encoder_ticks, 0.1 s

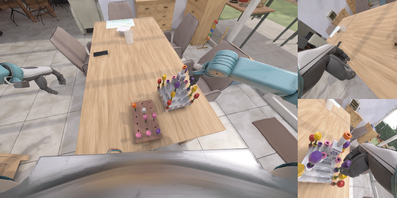R joints 67 58 -73 119 40 -78 72, 489 -258 260, 0 1 -100, 99 -17 0, 23, tips 16 27 124, 21 64 126, 4 65 125. L joints 52 93 -52 123 70 -52 32, 419 401 319, 0 0 -100, -99 10 0, 41, tips 15 -19 124, 21 -75 126, 4 -75 125. Torso joints 389. Base. Head -2 57. Camera 112 -3 672, 54 -2 -84, -4 -100 0
2813,2704,1221,3397,2506,1160,2866,23,16,27,124,21,64,126,4,65,125,2638,3104,1453,3445,2850,1452,2411,41,15,-19,124,21,-75,126,4,-75,125,389,0,0,2048,2025,2699

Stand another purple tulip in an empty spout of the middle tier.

2836,2710,1237,3410,2538,1139,2850,26,16,25,123,21,67,125,4,67,124,2638,3104,1453,3445,2850,1452,2411,42,15,-19,124,21,-76,126,4,-76,125,389,0,0,2048,2025,2699
